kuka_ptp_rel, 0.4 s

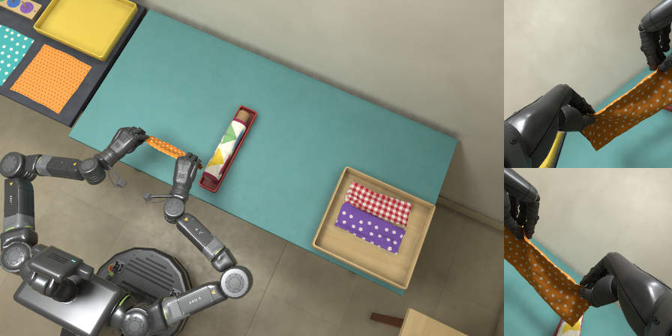R joints 111 46 -95 118 24 -58 82, 602 -95 223, 62 16 -77, 74 20 64, 0, tips 16 33 124, 22 47 125, 4 47 125, -13 47 122, -28 49 109. L joints 91 41 -71 118 22 -67 67, 603 86 222, 62 -15 -77, -75 18 -64, 0, tips 16 -41 125, 22 -54 127, 4 -51 126, -12 -47 122, -28 -49 110. Torso joints 186. Base. Camera 298 -482 1626, 25 11 -96, 43 -90 1

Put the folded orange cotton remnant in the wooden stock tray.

R: PTP_REL {A1 0.01, A2 -0.05, A3 0.00, A4 -0.01, A5 0.01, A6 -0.04, A7 0.00}
L: PTP_REL {A1 -0.02, A2 0.05, A3 0.01, A4 0.02, A5 0.01, A6 0.04, A7 0.00}
L: GRIP(0.6)
SET_base({forward 3.4, left -104.7, turn_left 0.12})
